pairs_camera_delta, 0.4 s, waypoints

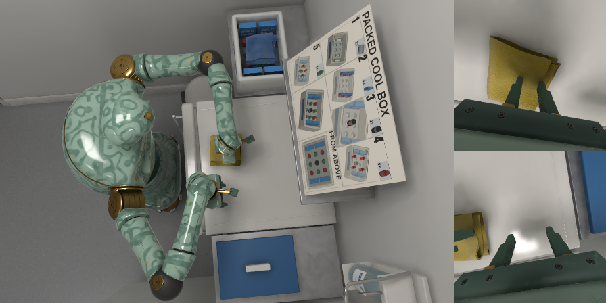R -15 160 1174, 32 25 91, 9 95 -29, 60. L 1 8 1261, -1 20 98, 8 98 -20, 29. Base. Camera 1277, 0 -21 -98

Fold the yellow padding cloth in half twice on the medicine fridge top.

R: position x=+0 y=+0 z=+0 | L: position x=+0 y=+2 z=+11 rotation rx=-0.1 ry=+0.0 rz=+0.0 | base forward=+0 left=+0 turn_left=+0.0
